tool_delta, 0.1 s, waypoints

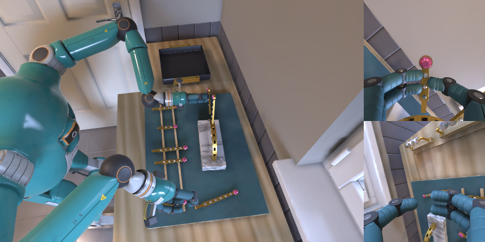R 3 642 183, 63 77 -9, -77 64 4, 18, tips 0 -18 130, 12 17 130, -12 17 130. L 96 700 624, 100 3 6, 6 -80 -60, 7, tips 0 13 130, 12 -10 131, -12 -11 131. Base. Camera 853, -2 81 59, 100 2 0

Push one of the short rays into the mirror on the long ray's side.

R500500500500500499499t500500500i500500500m500500501 L482503501499500500493t500492495i500506497m500506497 B500500500
